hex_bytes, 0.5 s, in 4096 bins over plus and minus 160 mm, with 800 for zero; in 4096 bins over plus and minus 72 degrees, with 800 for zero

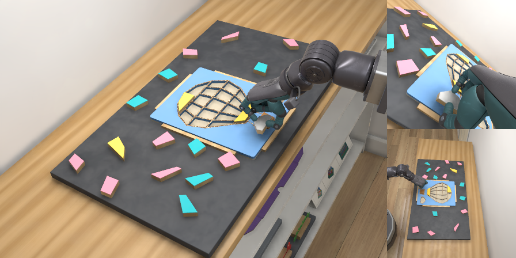R 97 767 835, -3 100 -2, -83 -1 56, 6, tips 18 28 104, 18 66 105, 7 32 71, -8 28 65, -17 31 57. Base. Camera 830, -6 68 73, 100 8 0

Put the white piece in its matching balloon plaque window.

3148FD82F7F582981BFFF800800800800800800800800800800800800800800800800800800
